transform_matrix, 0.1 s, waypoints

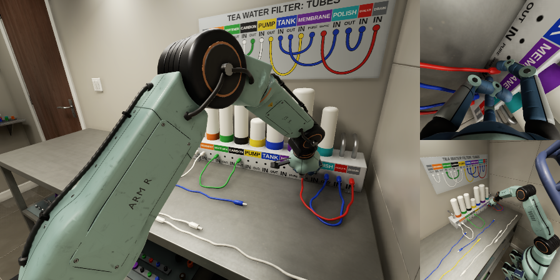R 646 -192 48, 59 0 -81, 81 1 59, 32, tips 0 29 102, 19 10 147, -19 10 147. Base. Camera -52 -248 430, 80 49 -35, 50 -86 -6
matrix: -0.010 0.809 0.588 0.646 1.000 0.009 0.005 -0.192 -0.002 0.588 -0.809 0.048; gripper: 0.032; thumb: 0.000 0.029 0.102; index: 0.019 0.010 0.147; middle: -0.019 0.010 0.147
base: 0.000 0.000 0.000

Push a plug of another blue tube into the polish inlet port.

matrix: 0.097 0.819 0.565 0.622 0.995 -0.080 -0.055 -0.171 0.000 0.568 -0.823 0.068; gripper: 0.031; thumb: 0.000 0.028 0.102; index: 0.018 0.011 0.147
